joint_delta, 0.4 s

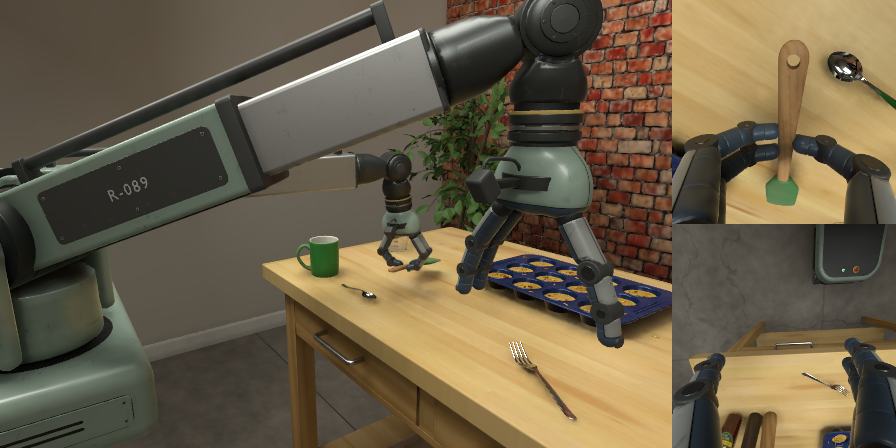R joints 41 109 151 0 -109 -131, 457 -525 244, 0 0 -100, 0 100 0, 126, tips 0 -75 146, 12 74 147, -12 74 147. L joints -12 90 275 -1 -82 -50, 766 20 64, 15 -2 -99, -47 88 -8, 11, tips 0 17 129, 12 -12 130, -12 -11 131. Torso joints 691. Camera 82 -785 421, 51 83 -23, 85 -53 -2

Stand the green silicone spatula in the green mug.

L547557493629457605489t500493496i500507497m500506497
